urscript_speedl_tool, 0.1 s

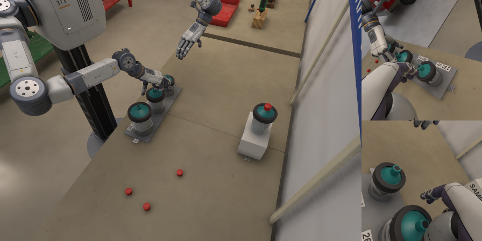R -118 704 742, 2 100 0, 95 -2 31, 96, tips 15 -11 123, 24 104 125, 6 104 125, -10 40 66, -22 40 59. L 38 637 947, 0 100 0, 80 0 60, 96, tips 15 20 118, 21 -114 120, 4 -115 121, -12 -115 117, -28 -112 97. Base. Camera 1731, 0 78 63, 100 1 0

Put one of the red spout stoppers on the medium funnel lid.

speedl(in_tool([-0.003, 0.009, -0.050, 0.08, 0.03, 0.00]), a=5) # right
rq_move(47) # right
set_thumb([0.000, 0.060, 0.000]) # right
set_index([0.000, -0.060, 0.000]) # right
set_middle([0.000, -0.060, 0.000]) # right
set_ring([0.000, 0.000, 0.000]) # right
set_little([0.000, 0.000, 0.000]) # right
speedl(in_tool([0.000, 0.000, 0.000, 0.00, 0.00, 0.00]), a=5) # left
rq_move(1) # left
set_thumb([0.000, 0.000, 0.000]) # left
set_index([0.000, 0.000, 0.000]) # left
set_middle([0.000, 0.000, 0.000]) # left
set_ring([0.000, 0.000, 0.000]) # left
set_little([0.000, 0.000, 0.000]) # left
set_base([0.000, 0.000, 0.00])
